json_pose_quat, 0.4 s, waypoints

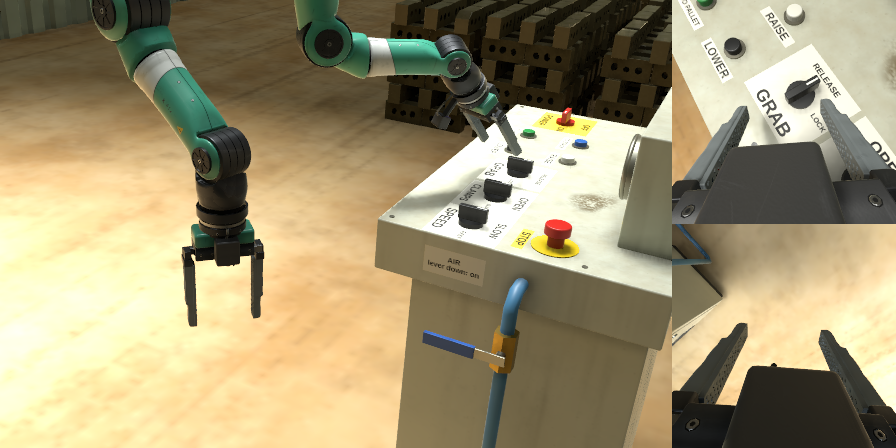R 336 7 928, 0 0 -100, 0 -100 0, 80. L -14 630 1019, -18 61 -77, 96 29 0, 80. Base. Camera 1295 -162 1541, -85 30 -43, 31 95 4
{"right": {"position": [0.336, 0.007, 0.928], "rotation": [0.001, 1.000, 0.000, 0.000], "gripper": 0.080}, "left": {"position": [-0.014, 0.630, 1.019], "rotation": [0.268, -0.562, -0.756, -0.202], "gripper": 0.080}, "base": [0.000, 0.000, 0.000]}

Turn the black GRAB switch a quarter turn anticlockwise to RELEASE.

{"right": {"position": [0.336, 0.007, 0.927], "rotation": [0.000, 1.000, 0.000, 0.000]}, "left": {"position": [-0.048, 0.556, 1.045], "rotation": [0.261, -0.640, -0.680, -0.247]}}
